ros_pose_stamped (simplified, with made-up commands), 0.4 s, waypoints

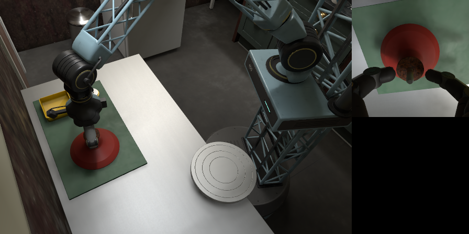R 794 176 111, 1 0 -100, 20 -98 0, 52, tips 0 -38 161, 30 124 157, 0 37 163, -30 123 159. Camera 649 718 892, -15 -59 -79, -99 14 8
pose: {position: {x: 0.7940, y: 0.1758, z: 0.1108}, orientation: {x: 0.995, y: 0.102, z: 0.007, w: 0.000}}
gripper: {position: 0.0519}
thumb: {thumb_x: 0.0000, thumb_y: -0.0383, thumb_z: 0.1607}
index: {index_x: 0.0303, index_y: 0.1240, index_z: 0.1574}
middle: {middle_x: 0.0000, middle_y: 0.0369, middle_z: 0.1635}
ring: {ring_x: -0.0303, ring_y: 0.1229, ring_z: 0.1587}

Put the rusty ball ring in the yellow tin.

pose: {position: {x: 0.7940, y: 0.1757, z: 0.1028}, orientation: {x: 0.995, y: 0.097, z: 0.008, w: 0.000}}
gripper: {position: 0.0520}
thumb: {thumb_x: 0.0000, thumb_y: -0.0369, thumb_z: 0.1591}
index: {index_x: 0.0303, index_y: 0.1243, index_z: 0.1570}
middle: {middle_x: 0.0000, middle_y: 0.0349, middle_z: 0.1614}
ring: {ring_x: -0.0303, ring_y: 0.1253, ring_z: 0.1563}
